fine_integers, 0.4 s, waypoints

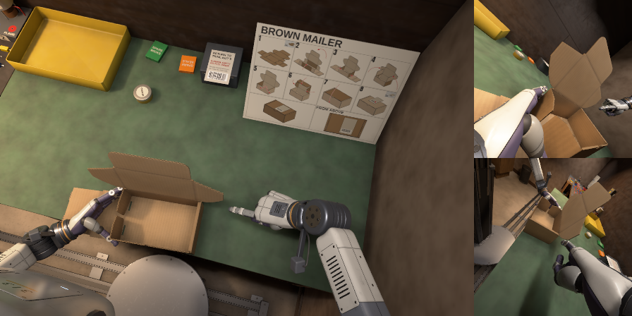R 358 -345 1007, -1 -6 -100, 15 99 -6, 0, tips 27 83 88, 26 144 97, 5 40 64, -10 38 58, -21 38 55. L 281 40 932, 7 -100 -7, -100 -6 -4, 96, tips -18 21 111, 26 -135 106, 4 -131 120, -15 -127 112, -35 -123 86. Base. Camera 208 -292 1871, 32 7 -94, 25 -97 1
35755,-34457,100677,-2408,-31301,965,0,2657,8336,8768,2625,14364,9652,525,4010,6405,-1021,3750,5819,-2122,3758,5459,28108,4008,93220,12969,-12589,12452,9600,-1849,2084,11053,2568,-13541,10605,396,-13057,11992,-1502,-12726,11180,-3529,-12291,8568,0,0,0

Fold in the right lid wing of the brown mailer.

36219,-34740,100562,-1973,-31300,1021,0,2693,8331,8769,2619,14357,9671,526,3958,6452,-1029,3688,5883,-2022,3735,5507,28050,4185,92597,12955,-12147,12259,9600,-1888,2083,11048,2569,-13569,10579,394,-12856,12114,-1502,-12566,11290,-4562,-12229,8482,2,7,1
